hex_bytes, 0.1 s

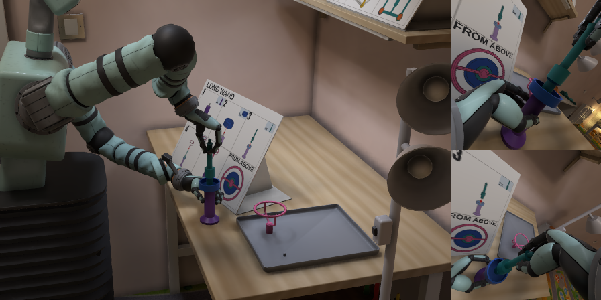R -43 605 1434, 0 100 0, 96 0 -28, 5, tips 10 30 104, 18 51 106, 3 43 105. L -43 751 1437, 23 17 -96, -97 0 -23, 23, tips 13 -21 104, 19 -56 105, 2 -56 105. Base. Camera 1555, 0 39 92, 100 0 0

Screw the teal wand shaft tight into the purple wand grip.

7F38037FA800800800EA38008008007F880F8047FF80F804801801806800800800E69800800800800800800800800800800800800
